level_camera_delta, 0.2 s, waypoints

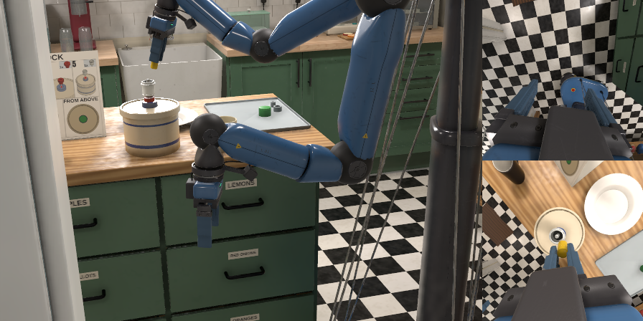R -263 350 1852, -28 96 7, 24 0 97, 20. L -86 606 1205, -4 100 -1, 10 1 99, 94. Base. Camera 638, -1 35 94, 100 3 0

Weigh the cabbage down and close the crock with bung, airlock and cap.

R481498495496499485480 L500500500 B500500500
